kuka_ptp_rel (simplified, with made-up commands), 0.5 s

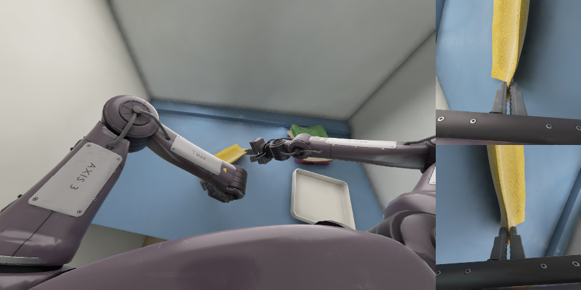R joints 76 69 -114 110 -16 -16 -1, 509 -231 74, 54 32 -78, 71 31 63, 5. L joints 91 -16 -128 99 -81 -34 -35, 412 -10 74, 61 18 -77, -71 -31 -63, 5. Torso joints 786. Base. Camera 128 -15 688, 59 -9 -81, -16 -99 0

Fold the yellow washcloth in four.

R: PTP_REL {A1 -4.63, A2 1.20, A3 -2.12, A4 -0.56, A5 6.63, A6 0.14, A7 -4.27}
R: GRIP(5.4)
L: PTP_REL {A1 -5.09, A2 -3.84, A3 -2.63, A4 -3.53, A5 0.11, A6 -1.39, A7 2.46}
L: GRIP(5.2)
